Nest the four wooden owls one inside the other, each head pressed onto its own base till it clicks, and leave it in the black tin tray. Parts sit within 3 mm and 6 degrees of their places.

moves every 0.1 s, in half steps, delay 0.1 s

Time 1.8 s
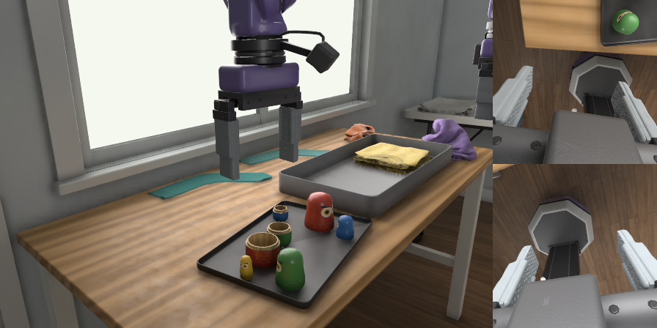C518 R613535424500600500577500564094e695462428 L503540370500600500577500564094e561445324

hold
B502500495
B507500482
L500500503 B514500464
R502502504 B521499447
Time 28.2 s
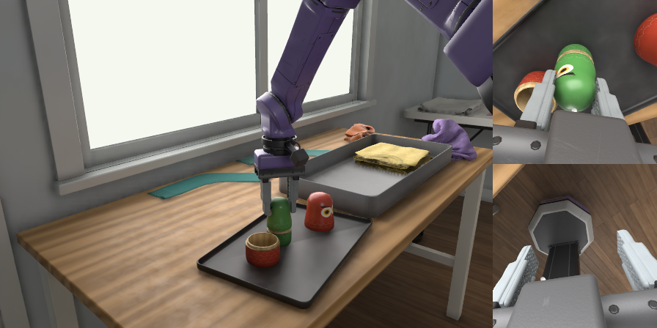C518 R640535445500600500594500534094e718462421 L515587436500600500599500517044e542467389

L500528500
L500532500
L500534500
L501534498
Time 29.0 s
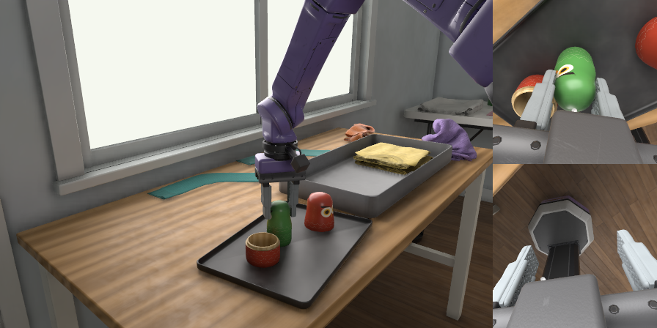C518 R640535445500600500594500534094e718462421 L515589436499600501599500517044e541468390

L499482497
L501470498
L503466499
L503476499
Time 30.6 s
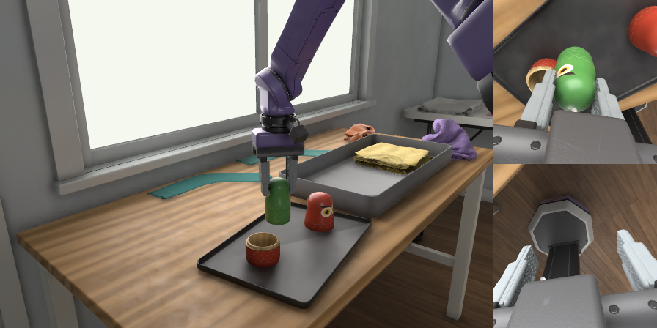C518 R640535445500600500594500534094e718462421 L514574433500600500599500517044e544458383

L460504430
L469516444
L480514463
L490510479
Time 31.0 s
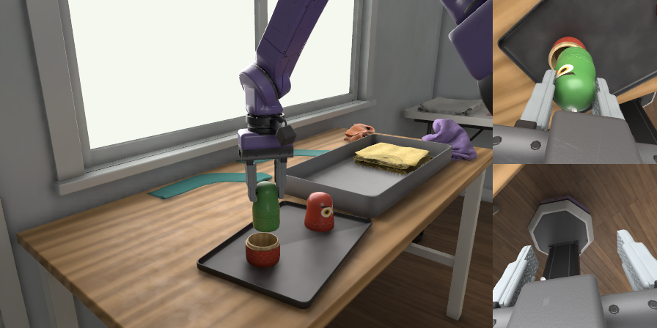C518 R639535445500600500594500534094e718462421 L507573421500600501599500517044e539454375

hold
hold
hold
L499512502
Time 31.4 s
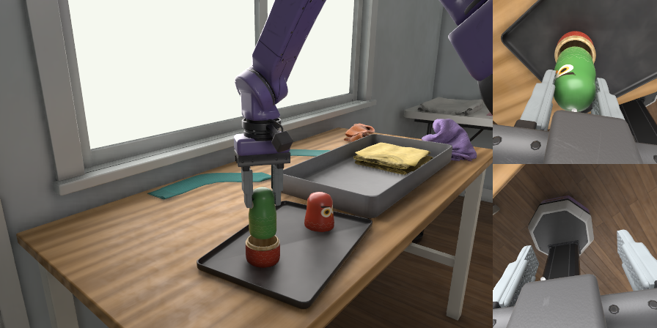C518 R640535445500600500594500534094e718462421 L505574418500600500599500517044e538455375

L499524502
L499536502
L499538502
L499542502
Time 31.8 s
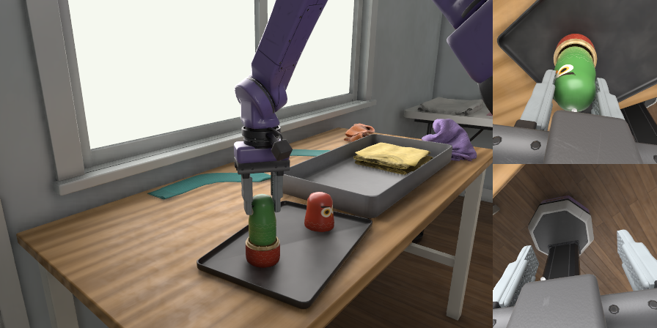C518 R640535445500600500594500534094e718462421 L505579418500600500599500517044e537457377

L500540500
L500536500
L500528500
L500518500
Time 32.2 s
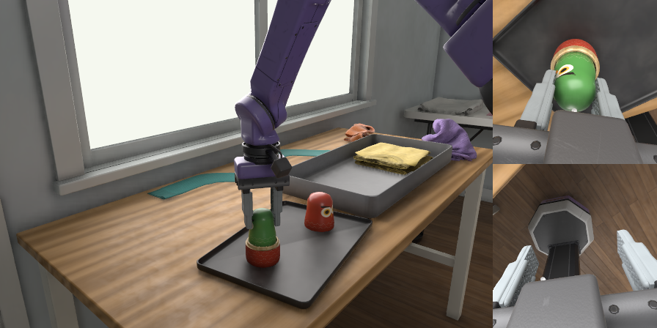C518 R640535445500600500594500534094e718462421 L505586418500600500599500517044e535461380

hold
hold
hold
L501500498500500500518
hold
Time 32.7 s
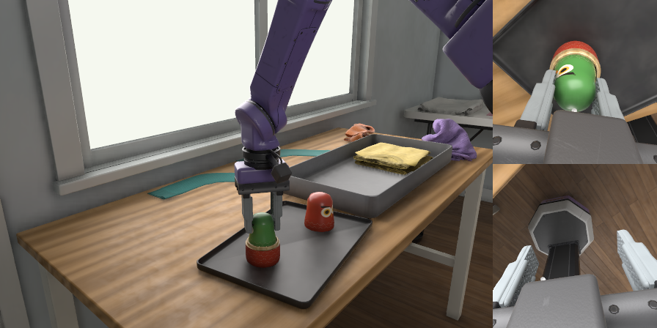C518 R640535445500600500594500534094e718462421 L505587418500600500599500517044e534463381

hold
hold
L500492500
L500480500
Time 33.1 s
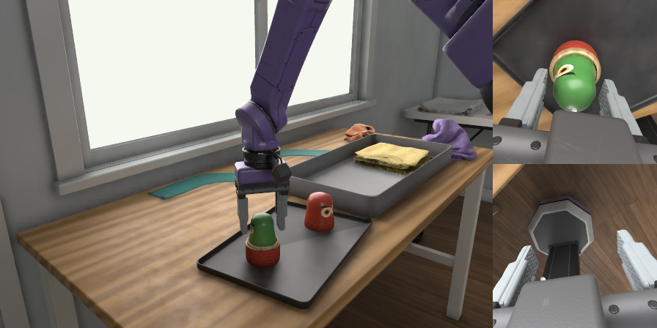C518 R640535445500600500594500534094e718462421 L505587418500600500599500517062e534463381

L500464500
L502450501
L510448508
L523456523
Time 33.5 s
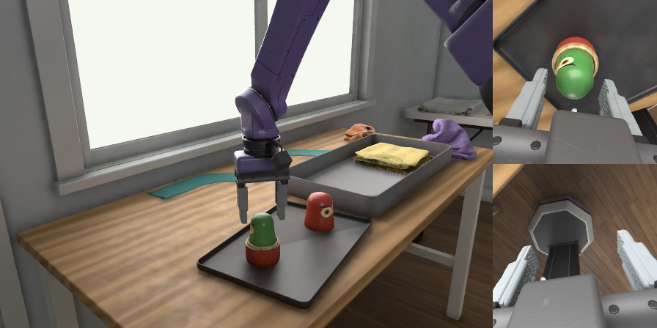C518 R640535445500600500594500534094e718462421 L505581418500600500599500517062e535459379

L544470544
L561480565
L577488579500500500515
L584494584
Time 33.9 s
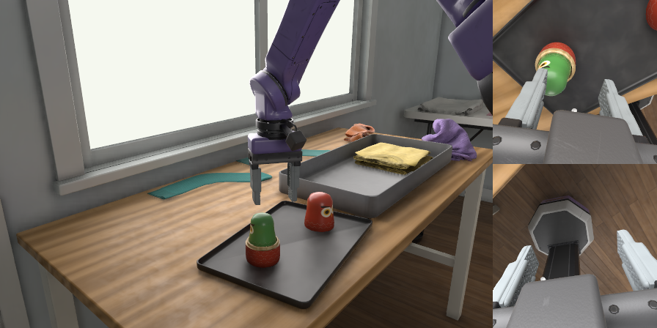C518 R640535445500600500594500534094e718462421 L513575427500600500599500517062e542456379

L588500585
L587506587
L582514583
L573520574
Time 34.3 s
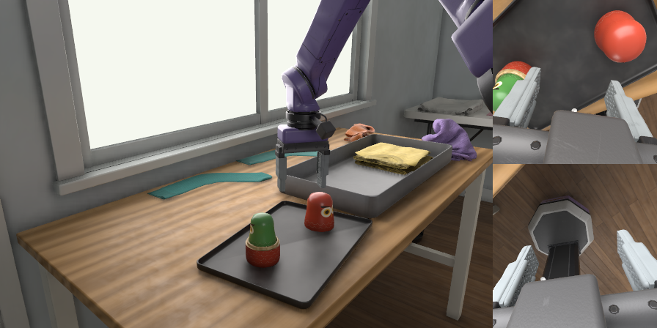C518 R640535445500600500594500534094e718462421 L531576445500600500599500517077e553461389

L558522557
L542520541
L525514526
hold
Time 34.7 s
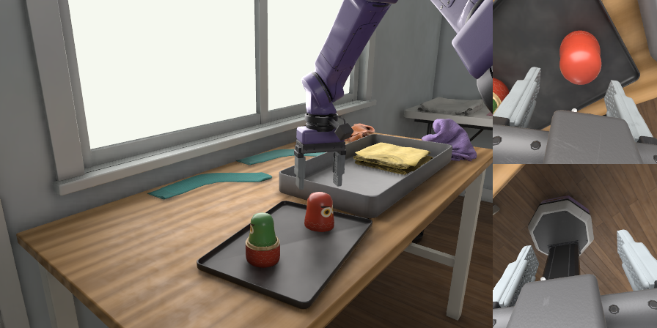C518 R640535445500600500594500534094e718462421 L539579453500600500599500517077e557466394

hold
hold
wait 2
L500510500
L500522500
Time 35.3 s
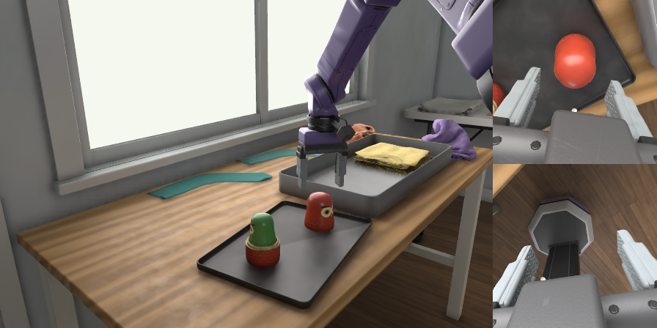C518 R640535445500600500594500534094e718462421 L540580454500600500599500517077e558467395

L500540500e503526516
L499550502e501532520
L500554500e499536521
L500550500e496532518
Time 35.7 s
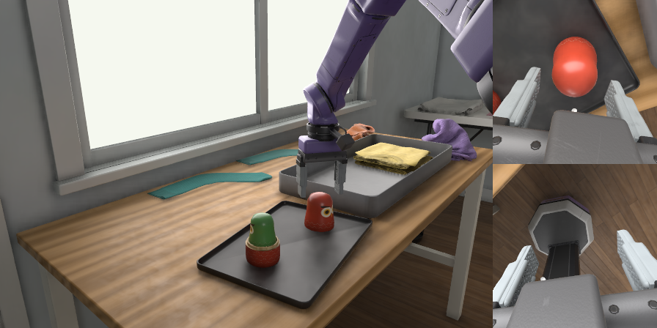C518 R640535445500600500594500534094e718462421 L540586454500600500599500517077e558471397

L498538499
L500526500
hold
hold
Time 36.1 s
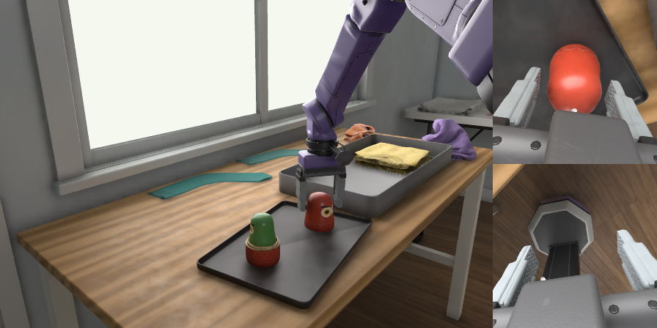C518 R640535445500600500594500534094e718462421 L540593454500600500599500517077e557476400

hold
L500500500500500500460
L498500499500500500460
L498500499500500500460
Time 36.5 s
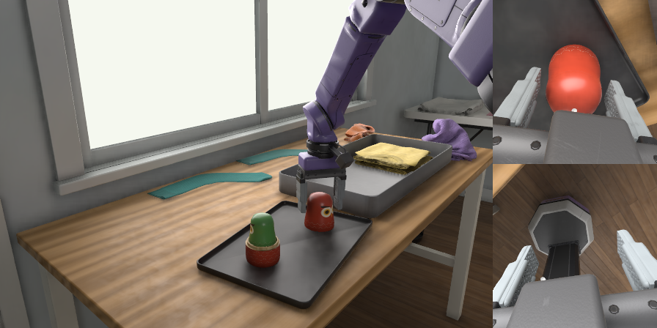C518 R640535445500600500594500534094e718462421 L540594454500600500599500517063e557477400

L500500500500500500490
L500498500500500500490
L500488500500500500490
L499474497
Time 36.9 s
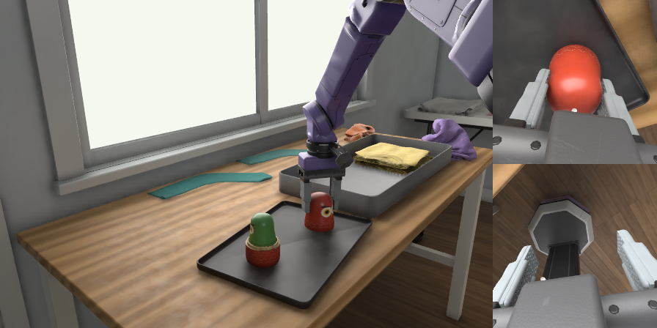C518 R640535445500600500594500534094e718462421 L540594454500600500599500517057e557477400

L490454488
L477440475
L459430460
L447428447
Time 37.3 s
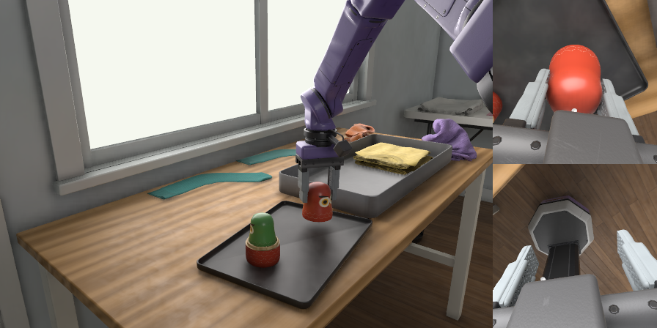C518 R640535445500600500594500534094e718462421 L538585452500600501599500517057e557471397

L438428437
L434432431
L429438427
L427446425
